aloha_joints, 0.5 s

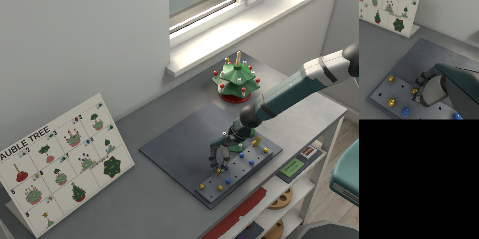R joints -44 27 108 21 55, 437 414 57, -32 38 -87, 94 -1 -35, 8, tips 14 34 124, 24 58 126, 6 57 125. Torso joints 585. Camera -146 1190 1195, 52 -52 -68, -71 -71 0
[-0.766, 0.469, 1.878, 0.358, 0.967, 0.09, 0.014, 0.034, 0.124, 0.024, 0.058, 0.126, 0.006, 0.057, 0.125, 0.585]

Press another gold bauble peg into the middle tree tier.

[-0.762, 0.462, 1.895, 0.354, 1.091, 0.00, 0.016, 0.047, 0.120, 0.022, 0.050, 0.123, 0.006, 0.051, 0.122, 0.585]
